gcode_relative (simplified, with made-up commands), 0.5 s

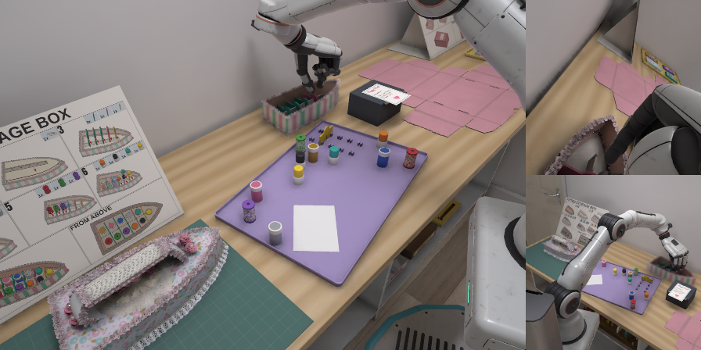R 634 -440 83, -5 -12 -99, -49 -86 13, 2, tips 21 49 177, 22 84 178, 9 62 104, -14 57 90, -30 55 84. Base. Camera 327 534 570, 36 -68 -64, -90 -42 -5

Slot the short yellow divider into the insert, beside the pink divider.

G91 G1 X-48.3 Y-4.0 Z57.9 A0.1 B0.2 C18.8 S2.2
M100 (ring) 0.0 -0.2 4.1
